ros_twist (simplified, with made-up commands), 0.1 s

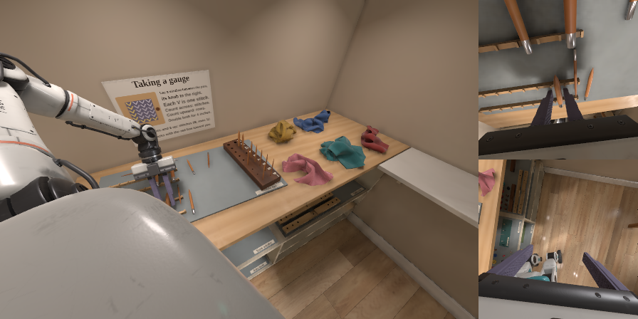R 274 -280 331, 15 3 -99, -29 -95 -8, 128. L 202 479 35, -20 -46 -86, 92 -40 0, 27. Base. Head 42 41. Camera 132 57 544, 56 51 -66, 67 -74 0

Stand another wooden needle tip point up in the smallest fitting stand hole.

right_twist: {linear: {x: 0.000, y: 0.000, z: 0.000}, angular: {x: 0.00, y: 0.00, z: 0.00}}
right_gripper: {position: 0.128}
left_twist: {linear: {x: 0.000, y: 0.000, z: 0.000}, angular: {x: 0.00, y: 0.00, z: 0.00}}
left_gripper: {position: 0.000}
cmd_vel: {linear: {x: 0.000, y: 0.000}, angular: {z: 0.00}}
head: {pan: 0.00, tilt: 0.00}
